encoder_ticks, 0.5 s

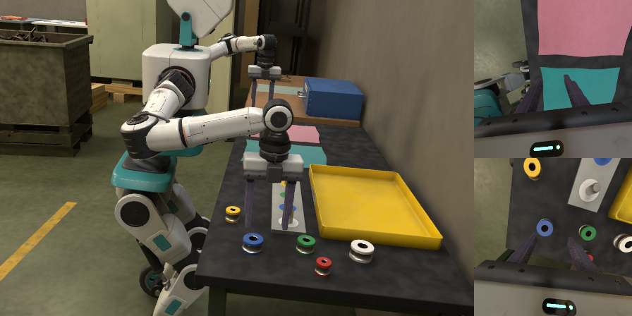R joints 132 103 -117 98 -97 106 -94, 306 -586 84, 0 0 -100, 100 0 0, 75. L joints 109 60 -90 123 -73 99 -25, 359 240 152, 0 0 -100, 100 0 0, 55. Torso joints 282. Base. Camera 177 -1420 567, 5 93 -36, 100 -3 7
3548,3218,722,3161,948,3248,980,75,3283,2727,1026,3447,1214,3169,1761,55,282,0,0,2048

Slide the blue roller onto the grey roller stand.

3486,3256,791,3216,953,3259,993,75,3283,2724,1026,3446,1216,3171,1760,55,281,0,0,2048
